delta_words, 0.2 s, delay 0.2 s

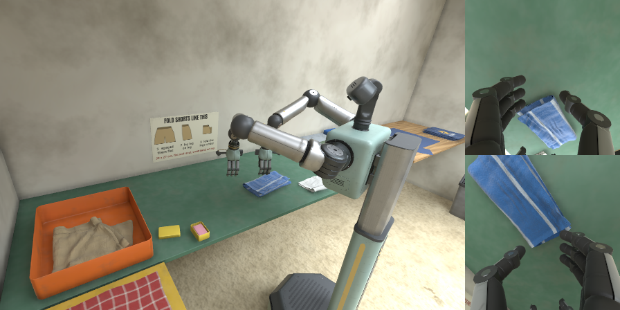R 217 670 1298, -4 99 14, 18 14 -97, 57, tips 0 -38 145, 23 36 147, 0 36 147, -23 36 147. L 36 671 1266, -4 99 13, -16 -13 98, 57, tips 0 38 145, 23 -36 147, 0 -36 147, -23 -36 147. Base. Camera 830, 3 42 91, 100 -7 0

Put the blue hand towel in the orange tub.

R right 75 down 12 away 43 tipaway 2 ccw 12 open 6t500497500i500503500m500503500r500502500 L right 78 down 12 away 3 tipaway 2 ccw 12 tipleft 1 open 5t500503500i500497500m500498500r500497500
